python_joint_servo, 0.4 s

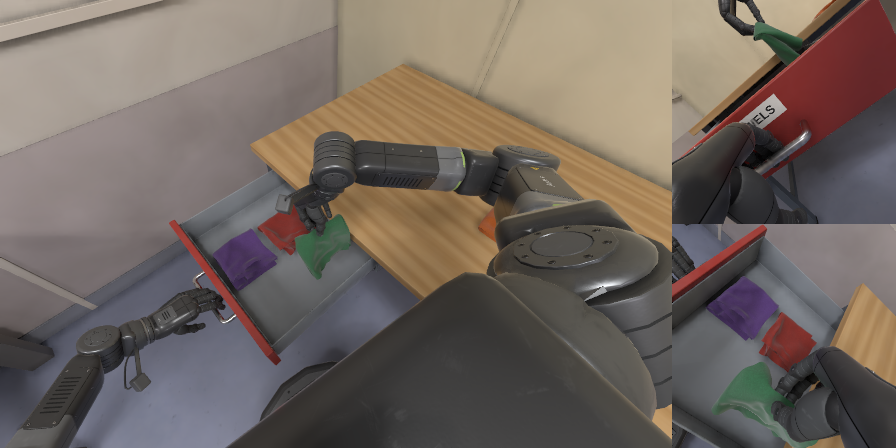R joints 44 54 -57 121 52 -85 47, 369 -214 878, -33 -6 -94, 92 17 -34, 0, tips 17 44 122, 21 60 126, 4 58 125, -13 52 122, -28 55 109. L joints 29 27 -54 57 119 -52 -104, 424 92 672, 6 -42 -91, -13 90 -42, 56, tips 15 -11 124, 21 -82 126, 4 -82 125, -13 -83 122, -28 -85 109. Torso joints 334. Base. Head -34 54. Camera 58 -42 1415, 47 -33 -82, -56 -83 1
right.servo_j([0.763, 0.946, -0.989, 2.110, 0.905, -1.478, 0.815])
right.gripper.move(0.000)
right.move_thumb(0.017, 0.044, 0.122)
right.move_index(0.021, 0.060, 0.126)
right.move_middle(0.004, 0.058, 0.125)
right.move_ring(-0.013, 0.052, 0.122)
right.move_little(-0.028, 0.055, 0.109)
left.servo_j([0.513, 0.477, -0.935, 0.992, 2.084, -0.900, -1.820])
left.gripper.move(0.056)
left.move_thumb(0.015, -0.011, 0.124)
left.move_index(0.021, -0.082, 0.126)
left.move_middle(0.004, -0.082, 0.125)
left.move_ring(-0.013, -0.083, 0.122)
left.move_little(-0.028, -0.085, 0.109)
torso.move(0.334)
base.move(0.000, 0.000, 0.000)
head.move(-0.600, 0.950)

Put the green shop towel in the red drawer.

right.servo_j([0.669, 0.977, -1.021, 2.145, 0.819, -1.404, 0.850])
right.move_thumb(0.018, 0.058, 0.115)
right.move_index(0.020, 0.046, 0.121)
right.move_middle(0.004, 0.053, 0.123)
right.move_ring(-0.013, 0.053, 0.122)
left.move_ring(-0.013, -0.082, 0.122)
